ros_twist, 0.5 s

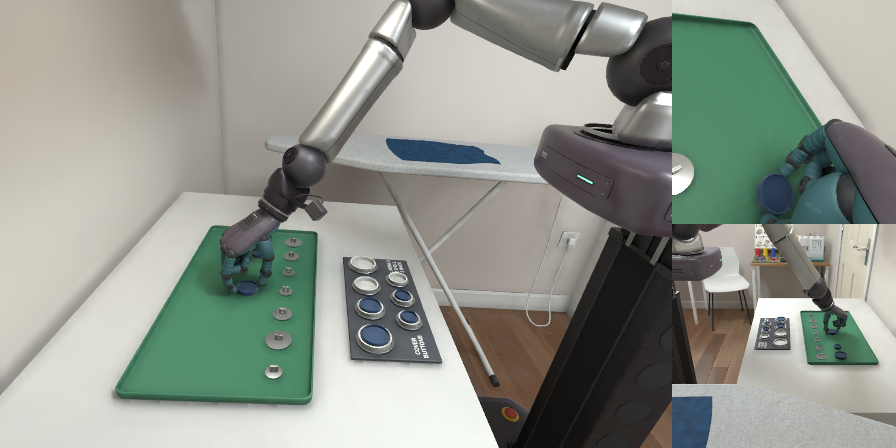R 632 8 19, 0 0 -100, 84 54 0, 23, tips 15 19 124, 15 72 125, 6 43 74, -10 40 66, -22 39 60. Camera 492 576 433, -2 -90 -44, -100 -2 8

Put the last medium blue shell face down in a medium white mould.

twist: {linear: {x: 0.001, y: 0.000, z: 0.000}, angular: {x: 0.00, y: 0.00, z: 0.00}}
gripper: {position: 0.006}
thumb: {thumb_x: 0.002, thumb_y: 0.012, thumb_z: -0.001}
index: {index_x: 0.002, index_y: -0.013, index_z: -0.003}
middle: {middle_x: 0.000, middle_y: 0.000, middle_z: -0.002}
ring: {ring_x: 0.000, ring_y: 0.000, ring_z: -0.002}
little: {little_x: 0.000, little_y: 0.002, little_z: -0.002}
